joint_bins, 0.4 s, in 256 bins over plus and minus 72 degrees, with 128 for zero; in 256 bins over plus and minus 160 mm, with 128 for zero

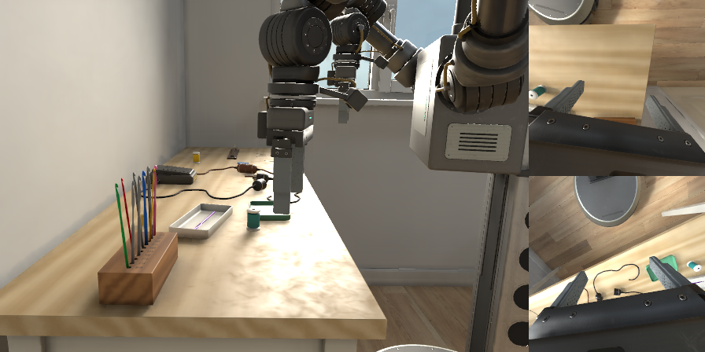R joints 129 0 -88 122 -69 33 -141, 316 9 998, 0 0 -100, 0 100 0, 110. L joints -14 119 8 120 -69 21 130, 367 516 916, 0 0 -100, 0 100 0, 110. Torso joints 601. Camera 278 1077 1056, 21 -96 -20, -97 -22 2

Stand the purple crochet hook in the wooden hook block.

129 128 129 127 128 130 127 255 129 128 128 128 127 129 128 255 116
